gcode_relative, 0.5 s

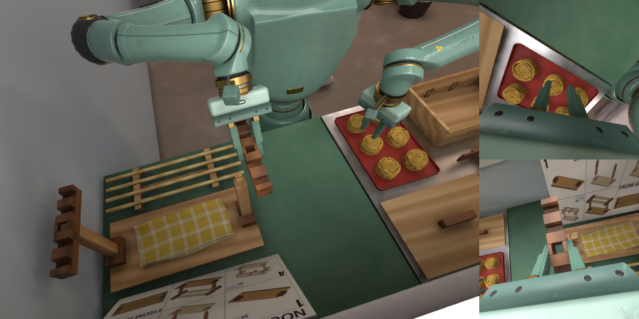R 527 -206 286, 56 8 -82, 14 -99 0, 30. L 406 149 117, 2 -1 -100, -90 -43 -1, 30. Base. Camera 825 -229 731, -54 0 -84, 13 99 -9

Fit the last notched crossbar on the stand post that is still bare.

T1 G91 G1 X11.1 Y-11.7 Z-1.7 A0.0 B0.0 C0.0 S0.0
